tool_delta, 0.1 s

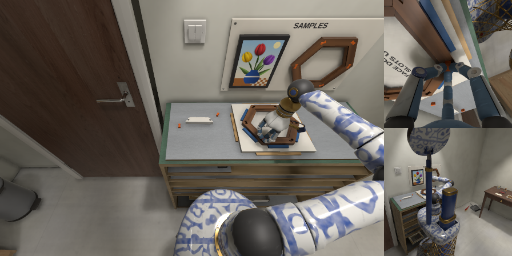R 320 596 420, -14 99 -4, -86 -14 -50, 5, tips 0 -11 146, 9 5 147, -9 5 146. Base. Head 0 52. Camera 662, 0 78 62, 100 0 0

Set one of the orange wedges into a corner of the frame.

R500499501502501500495t500506497i493495496m506497497 B500500500 E499500
